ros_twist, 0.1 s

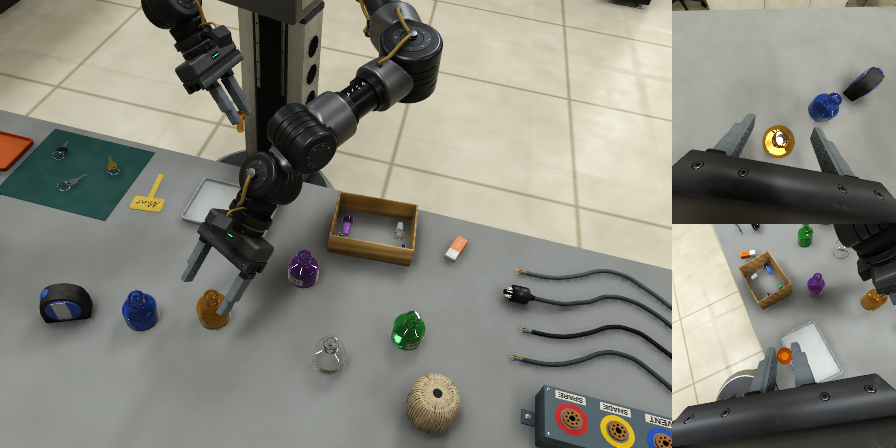R 469 249 1006, 2 58 -82, 100 -4 0, 21. L 750 361 887, 64 -20 -74, -29 -96 1, 78. Camera 1121 701 1613, -62 -23 -75, -43 90 8

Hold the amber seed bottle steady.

right_twist: {linear: {x: 0.000, y: 0.000, z: 0.000}, angular: {x: 0.00, y: 0.00, z: 0.00}}
right_gripper: {position: 0.000}
left_twist: {linear: {x: 0.000, y: 0.000, z: 0.000}, angular: {x: 0.00, y: 0.00, z: 0.00}}
left_gripper: {position: 0.077}
